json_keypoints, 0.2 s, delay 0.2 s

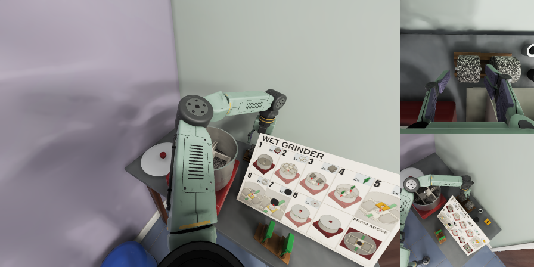R 761 -297 109, 6 -3 -100, -50 -87 0, 73. Base. Camera 242 1 580, 78 0 -62, 1 -100 0
{"arm": {"points": [754.2, -292.6, 228.8, 784.1, -256.3, 109.1, 738.0, -336.7, 109.1]}, "base": [0.0, 0.0, 0.000]}

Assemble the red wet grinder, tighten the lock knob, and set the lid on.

{"arm": {"points": [748.7, -291.6, 223.3, 778.8, -256.6, 103.2, 732.1, -336.6, 103.9]}}
